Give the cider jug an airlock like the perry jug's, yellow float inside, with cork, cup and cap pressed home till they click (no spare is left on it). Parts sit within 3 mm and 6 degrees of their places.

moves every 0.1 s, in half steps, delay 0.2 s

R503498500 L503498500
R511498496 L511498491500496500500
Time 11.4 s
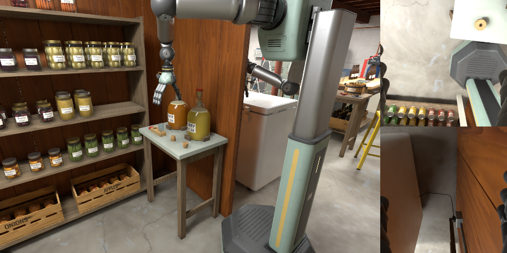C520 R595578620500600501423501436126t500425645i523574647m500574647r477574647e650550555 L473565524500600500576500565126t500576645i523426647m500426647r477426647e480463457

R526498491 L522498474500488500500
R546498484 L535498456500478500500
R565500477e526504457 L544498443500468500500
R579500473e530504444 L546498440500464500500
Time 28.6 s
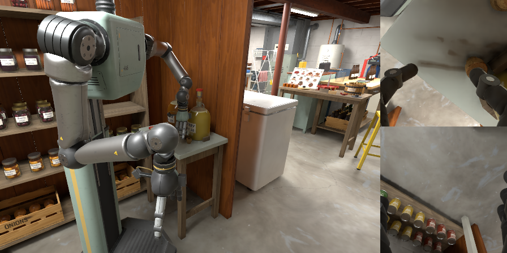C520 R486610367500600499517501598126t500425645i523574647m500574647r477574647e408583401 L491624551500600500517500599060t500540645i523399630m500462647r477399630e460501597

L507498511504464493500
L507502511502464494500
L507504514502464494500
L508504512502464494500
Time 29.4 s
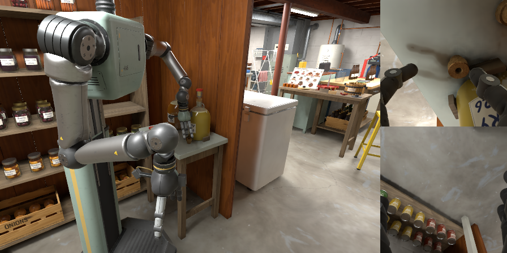C520 R486610367500600499517501598126t500425645i523574647m500574647r477574647e408583401 L494624555506600505472497596060t500540645i523399630m500462647r477399630e458501598

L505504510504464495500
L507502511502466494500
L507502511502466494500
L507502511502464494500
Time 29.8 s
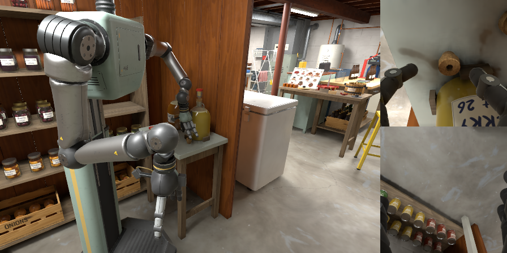C520 R486610367500600499517501598126t500425645i523574647m500574647r477574647e408583401 L496626558509599510444497583060t500540645i523399630m500462647r477399630e460502597

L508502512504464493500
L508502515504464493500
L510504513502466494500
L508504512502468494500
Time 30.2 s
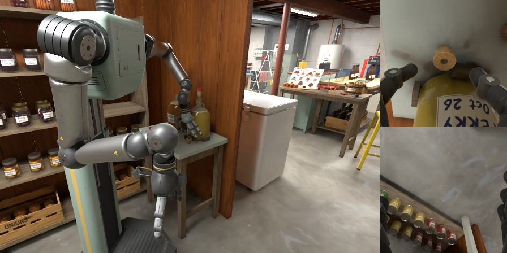C520 R486610367500600499517501598126t500425645i523574647m500574647r477574647e408583401 L498627561510598514426498567060t500540645i523399630m500462647r477399630e461502597

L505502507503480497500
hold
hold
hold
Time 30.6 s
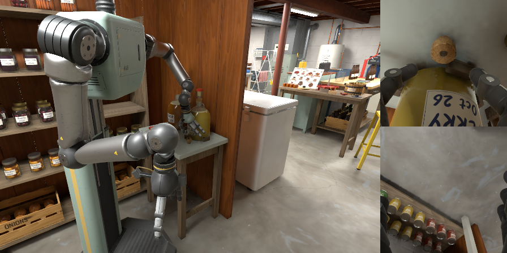C520 R486610367500600499517501598126t500425645i523574647m500574647r477574647e408583401 L500628564510598518413500549060t500540645i523399630m500462647r477399630e463503596

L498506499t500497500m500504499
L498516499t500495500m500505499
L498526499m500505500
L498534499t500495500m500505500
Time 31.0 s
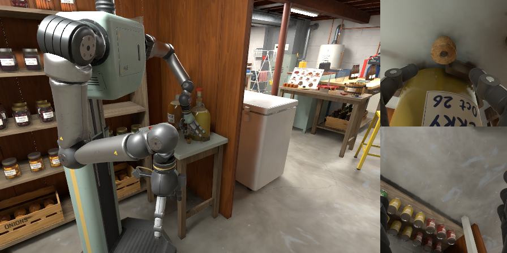C520 R486610367500600499517501598126t500425645i523574647m500574647r477574647e408582402 L500629564510598518413500549057t500539645i523399630m500464646r477399630e464504596

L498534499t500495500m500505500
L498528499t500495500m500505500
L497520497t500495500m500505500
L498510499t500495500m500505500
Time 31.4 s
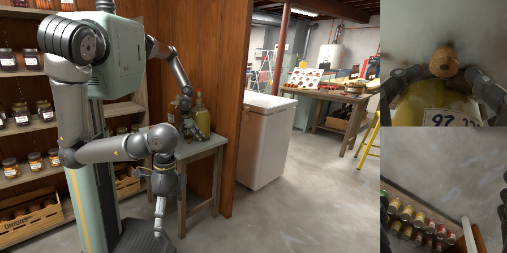C520 R486610367500600499517501598126t500425645i523574647m500574647r477574647e408583402 L500636564510598519413500549046t500534645i523399630m500469646r477399630e468507595

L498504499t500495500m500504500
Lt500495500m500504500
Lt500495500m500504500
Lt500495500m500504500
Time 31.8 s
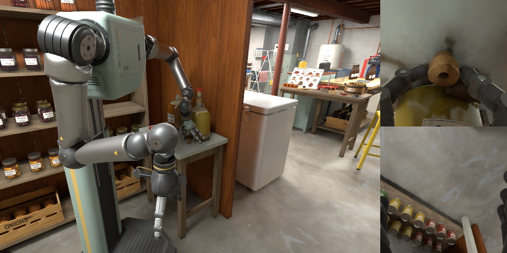C520 R486610367500600499517501598126t500425645i523574647m500574647r477574647e408582402 L500639564510598518413500549036t500528645i523399630m500475646r477399630e470508594

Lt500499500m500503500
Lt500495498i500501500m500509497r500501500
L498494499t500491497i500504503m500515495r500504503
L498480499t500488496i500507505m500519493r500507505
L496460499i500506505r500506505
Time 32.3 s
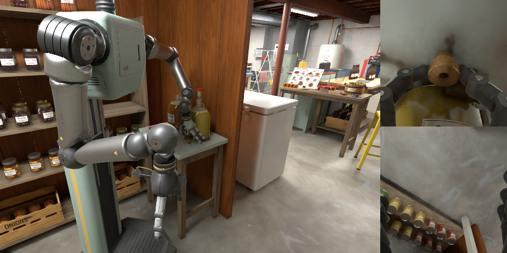C520 R486610367500600499517501598126t500425645i523574647m500574647r477574647e408582402 L500639564510598518413500549031t500526645i523400632m500477646r477400632e470508594

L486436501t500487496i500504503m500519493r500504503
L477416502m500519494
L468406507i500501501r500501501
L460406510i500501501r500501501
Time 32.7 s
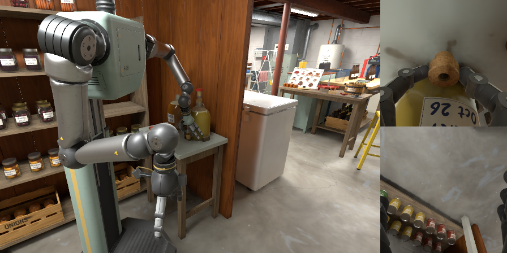C520 R486610367500600499517501598126t500425645i523574647m500574647r477574647e408583402 L499628564510598518413500549030t500525644i523409639m500478646r477409639e464504596

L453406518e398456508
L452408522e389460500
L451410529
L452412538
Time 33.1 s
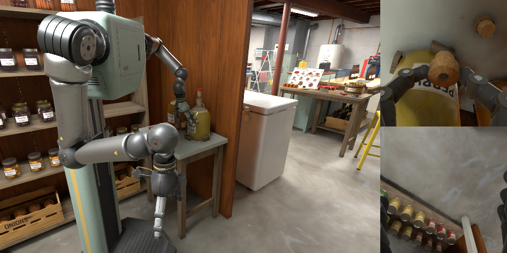C520 R486610367500600499517501598126t500425645i523574647m500574647r477574647e408583402 L490608567511598518413500549030t500525644i523411640m500478646r477411640e445494599

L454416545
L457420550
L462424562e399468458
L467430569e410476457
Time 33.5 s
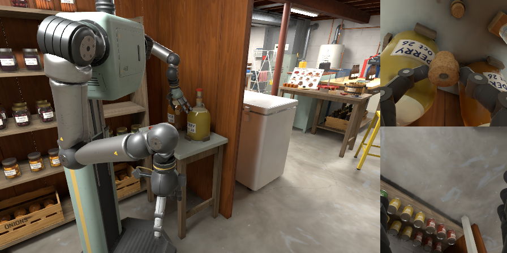C520 R486610367500600499517501598126t500425645i523574647m500574647r477574647e408583401 L481589576510598518413500549030t500525644i523411640m500478646r477411640e420484596

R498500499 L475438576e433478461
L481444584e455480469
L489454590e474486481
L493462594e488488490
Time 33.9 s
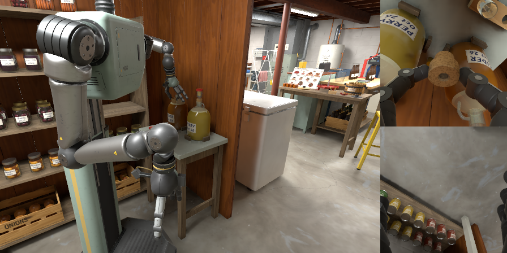C520 R486610367500600499517501598126t500425645i523574647m500574647r477574647e408583401 L475575592511598518413501550030t500525644i523411640m500478646r477411640e401478587

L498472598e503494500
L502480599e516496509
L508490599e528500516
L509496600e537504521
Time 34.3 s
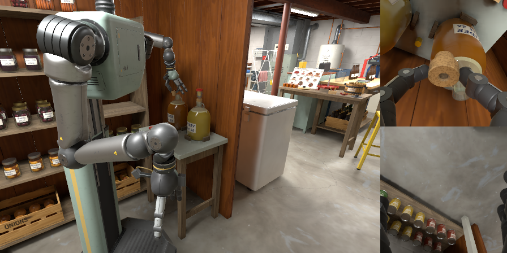C520 R486610367500600499517501598126t500425645i523574647m500574647r477574647e408583401 L473567613511598518413500550030t500525644i523411640m500478646r477411640e397476584

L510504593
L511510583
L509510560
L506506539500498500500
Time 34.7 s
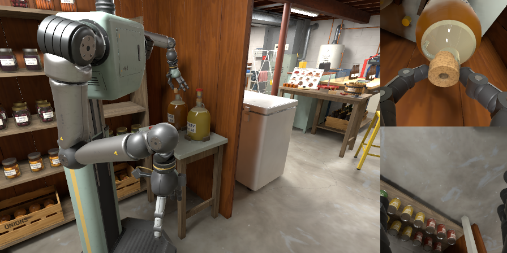C520 R486610367500600499517501598126t500425645i523574647m500574647r477574647e408583401 L476568635510598518413500550030t500525644i523411640m500478646r477411640e405476588

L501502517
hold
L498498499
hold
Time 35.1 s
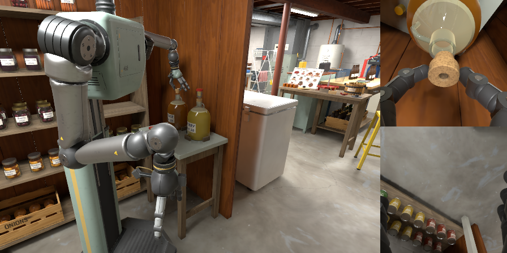C520 R486610367500600499517501598126t500425645i523574647m500574647r477574647e408583401 L477569642510598518413500549030t500525644i523411640m500478646r477411640e411477591

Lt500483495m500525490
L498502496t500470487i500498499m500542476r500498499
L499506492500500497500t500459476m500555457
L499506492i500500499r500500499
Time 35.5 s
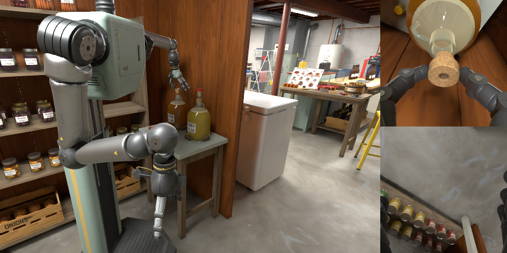C520 R486610367500600499517501598126t500425645i523574647m500574647r477574647e408583401 L477569642510598518413500549029t500525644i523411640m500478646r477411640e411477591

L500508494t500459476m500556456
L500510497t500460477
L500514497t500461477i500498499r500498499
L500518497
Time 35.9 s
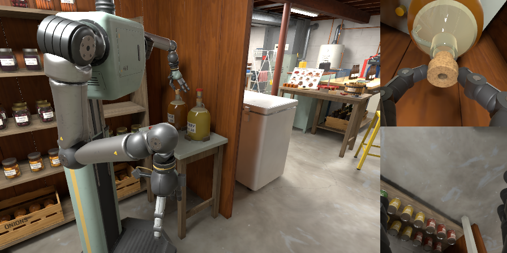C520 R486610367500600499517501598126t500425645i523574647m500574647r477574647e408583401 L477572641511598518413501549027t500523644i523414642m500477646r477414642e410478591

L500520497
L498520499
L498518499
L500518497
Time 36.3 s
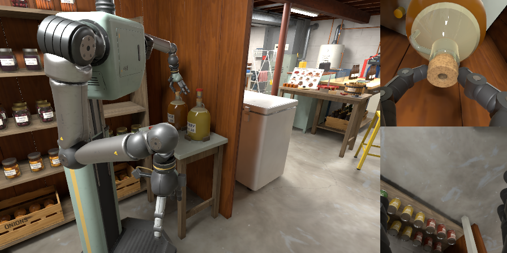C520 R486610367500600499517501598126t500425645i523574647m500574647r477574647e408583401 L477576641511598518413501549027t500523644i523412641m500477646r477412641e410479591

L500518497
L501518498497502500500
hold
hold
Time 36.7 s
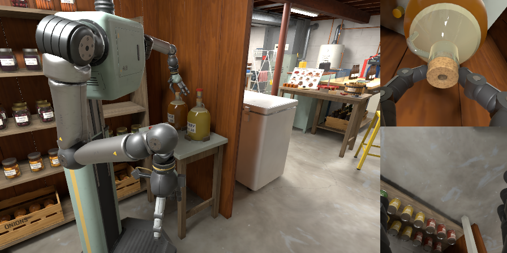C520 R486610367500600499517501598126t500425645i523574647m500574647r477574647e408583401 L477578641512598518413501549027t500522643i523411640m500477646r477411640e411480592

hold
L501504498t500478491m500534484
L501498498t500501500m500501501
L500498500m500500501
L500496500
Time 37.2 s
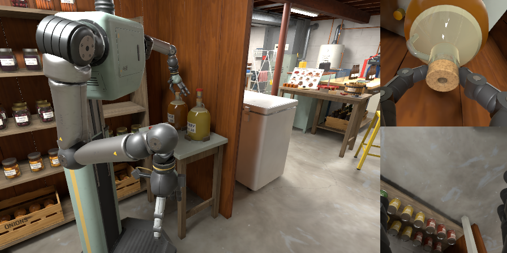C520 R486610367500600499517501598126t500425645i523574647m500574647r477574647e408583401 L477578641512598517413502550027t500523644i523411640m500478646r477411640e411480592

L500496497t500499500m500500499
L500494497t500500499m500500499
L500482497t500502500m500498499
L498470499499500502500e500498500
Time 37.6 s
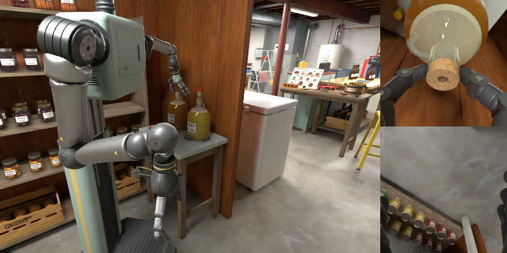C520 R486610367500600499517501598126t500425645i523574647m500574647r477574647e408583401 L477578641512598517413502550032t500526644i523411640m500475647r477411640e411480592

L500472500491500508500t500502500
L502480501483500514500i500497498m500499500r500497498
L503486503479500516500t500502500i500494495m500499500r500494495e567484518
L504486501477500515500t500502501i500491493m500498501r500491493e572478514
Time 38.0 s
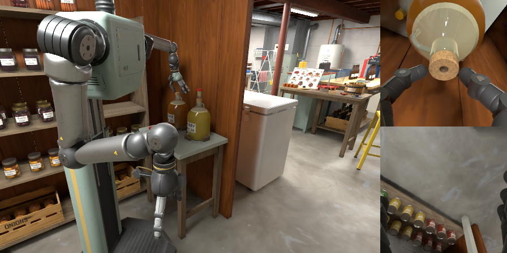C520 R486610367500600499517501598126t500425645i523574647m500574647r477574647e408583401 L477574641509599514413501550035t500527644i523411640m500474646r477411640e413479592

L501490498487500510500i500493495r500493495e550486509
Li500493495r500493495
Li500496497r500496497
Lt500501500i500496496r500496496
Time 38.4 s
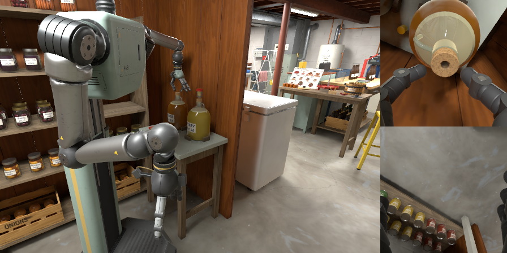C520 R486610367500600499517501598126t500425645i523574647m500574647r477574647e408583401 L478571642499600500413499550040t500529644i523405636m500472647r477405636e426476595

Li500496496r500496496
hold
Lt500497500i500494495m500504500r500494495
L500500494t500496500m500505500e501494498
